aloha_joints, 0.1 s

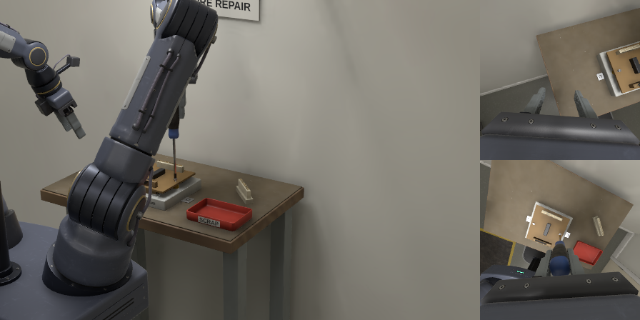R joints -14 34 23 79 -29 83 -166, 474 -49 210, 0 0 -100, 47 -88 0, 29. L joints 37 12 36 115 -29 33 -8, 462 244 121, 40 -15 -90, -37 -93 -1, 58. Torso joints 490. Base. Camera -914 -1062 769, 80 48 -37, 52 -86 0
[0.641, 0.213, 0.628, 2.015, -0.507, 0.582, -0.131, 0.52, -0.244, 0.586, 0.403, 1.376, -0.510, 1.451, -2.902, 0.26, 0.490, 0.000, 0.000, 0.000]

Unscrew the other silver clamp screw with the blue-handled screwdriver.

[0.642, 0.212, 0.629, 2.016, -0.506, 0.582, -0.132, 0.52, -0.262, 0.578, 0.383, 1.356, -0.495, 1.471, -2.802, 0.00, 0.489, 0.000, 0.000, 0.000]
